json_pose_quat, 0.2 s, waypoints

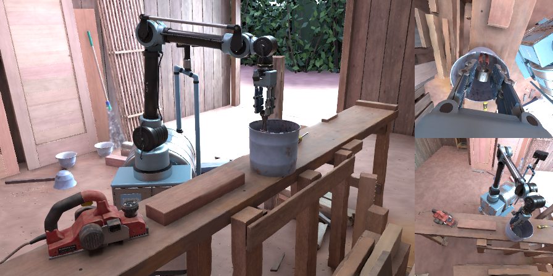R 555 510 290, 0 0 -100, -75 -66 0, 39. Camera 2013 223 645, -95 3 -31, 4 100 -2
{"arm": {"position": [0.555, 0.510, 0.290], "rotation": [0.000, -0.912, 0.411, 0.001], "gripper": 0.039}}

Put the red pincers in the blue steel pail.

{"arm": {"position": [0.557, 0.509, 0.269], "rotation": [0.001, -0.912, 0.411, 0.000], "gripper": 0.030}}
